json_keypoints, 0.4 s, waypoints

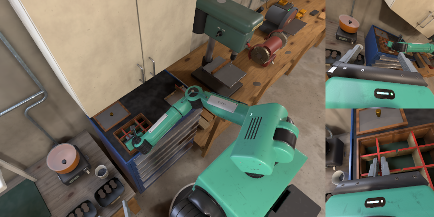R 627 160 40, 75 1 -66, 1 -100 0, 10. L 302 439 247, 90 -35 -27, -24 -90 37, 110. Base. Camera 86 355 1134, 43 -37 -83, -66 -75 -1
{"right": {"points": [536.9, 158.6, 119.0, 627.2, 175.1, 40.2, 627.6, 145.1, 40.1]}, "left": {"points": [194.0, 480.7, 280.1, 286.1, 380.3, 271.4, 316.9, 497.1, 223.2]}, "base": [0.0, 0.0, 0.000]}

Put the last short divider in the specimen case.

{"right": {"points": [536.8, 158.9, 123.2, 626.8, 182.6, 44.4, 627.4, 138.5, 44.1]}, "left": {"points": [194.0, 480.7, 280.0, 286.1, 380.4, 271.4, 317.0, 497.2, 223.3]}}
